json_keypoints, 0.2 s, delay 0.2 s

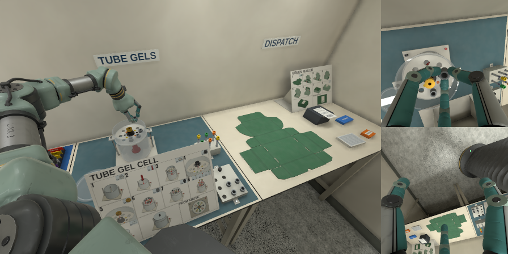R 308 -459 1346, 0 0 -100, 0 100 0, 142, tips 0 -82 147, 71 41 147, -71 41 147. L 477 628 1075, 29 0 -96, 92 -27 28, 17, tips 0 16 147, 14 -8 146, -14 -8 146. Base. Head 33 40. Camera 95 47 1549, 64 41 -65, 54 -84 0
{"right": {"points": [307.9, -459.1, 1465.7, 307.7, -540.1, 1345.7, 307.8, -378.0, 1345.8], "thumb": [0.0, -81.8, 146.7], "index": [70.7, 40.8, 146.7], "middle": [-70.7, 40.8, 146.7]}, "left": {"points": [442.1, 627.8, 1190.2, 493.7, 623.2, 1080.5, 460.1, 633.2, 1070.3], "thumb": [0.0, 16.1, 146.7], "index": [13.9, -8.1, 146.3], "middle": [-14.5, -8.1, 146.0]}, "base": [0.0, 0.0, 0.000], "head": [0.572, 0.701]}

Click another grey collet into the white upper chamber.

{"right": {"points": [309.0, -459.8, 1465.3, 308.6, -540.8, 1345.2, 308.7, -378.7, 1345.3]}, "left": {"points": [439.5, 632.7, 1183.7, 484.6, 630.3, 1072.0, 464.2, 636.3, 1065.8], "thumb": [0.0, 8.0, 143.3], "index": [3.7, -1.5, 140.8], "middle": [-5.2, -1.6, 141.0]}}
